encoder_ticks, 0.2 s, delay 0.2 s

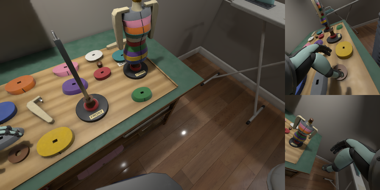R joints 55 104 14 106 139 -116 67, 421 -374 464, 17 1 -99, 98 8 17, 51, tips 13 8 104, 18 71 105, 3 71 105. L joints 5 46 26 117 134 -116 18, 362 333 80, -24 -33 -91, -70 71 -7, 74, tips 13 -3 104, 19 -93 101, 4 -87 105. Torso joints 166. Base. Head -14 43. Camera 188 -21 508, 54 -18 -82, -24 -97 6
2671,3227,2209,3257,3625,731,2810,51,13,8,104,18,71,105,3,71,105,2107,2573,2347,3375,3568,729,2254,74,13,-3,104,19,-93,101,4,-87,105,166,0,0,2048,1884,2536

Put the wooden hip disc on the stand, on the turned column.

2671,3227,2209,3256,3625,731,2809,51,13,8,104,18,71,105,3,72,105,2096,2501,2325,3336,3502,722,2173,78,13,-3,104,19,-101,99,4,-87,105,166,0,0,2048,1884,2536
